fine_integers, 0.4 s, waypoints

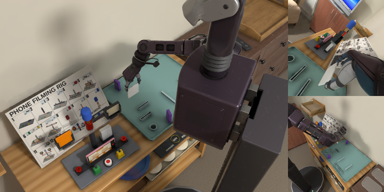R 446 -268 187, 0 0 -100, 35 94 0, 42, tips 13 1 105, 12 74 105, 6 38 52, -8 35 47, -18 35 43. Base. Camera -37 517 1184, 31 -57 -76, -89 -47 -1
44583,-26753,18674,5640,30891,-53,4228,1268,118,10479,1227,7418,10536,561,3794,5221,-842,3547,4712,-1826,3525,4269,0,0,0

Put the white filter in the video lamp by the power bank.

47816,-19735,24705,5934,30848,74,2722,1280,2005,10393,1355,5635,10417,563,3796,5213,-897,3596,4661,-1801,3527,4259,6,3,-3
